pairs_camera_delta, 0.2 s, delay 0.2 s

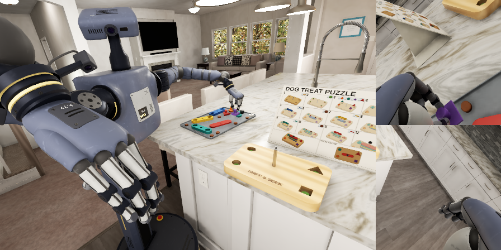R -97 91 254, 9 91 40, 94 6 -35, 96, tips 15 -12 123, 21 106 124, 4 106 125, -13 107 122, -28 104 102. L 307 -102 1157, 9 91 41, -64 -26 73, 5, tips 16 -33 124, 16 -61 125, 6 -45 63, -10 -42 56, -22 -41 51. Base. Camera 1409, -9 -91 -40

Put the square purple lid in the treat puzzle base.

R: position x=+0 y=+0 z=+0 | L: position x=+6 y=+5 z=-102 rotation rx=-0.4 ry=+0.0 rz=+0.0 grip=-5 thumb thumb_x=+1 thumb_y=-17 thumb_z=-6 index index_x=+2 index_y=+16 index_z=-6 middle middle_x=+0 middle_y=+1 middle_z=+1 ring ring_x=+0 ring_y=-1 ring_z=+0 little little_x=+0 little_y=+0 little_z=+0 | base forward=+0 left=+0 turn_left=+0.0
